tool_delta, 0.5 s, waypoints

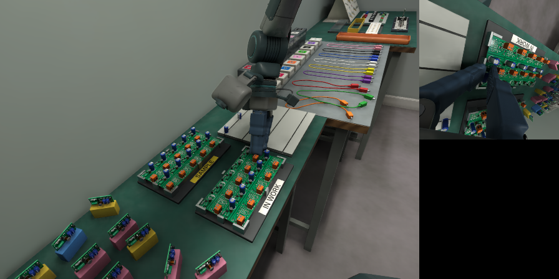R 88 395 481, -13 89 -43, -50 -44 -75, 9. Base. Camera 424, -5 59 81, 100 9 0

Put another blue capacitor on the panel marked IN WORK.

R501504494500501500498 B500500500
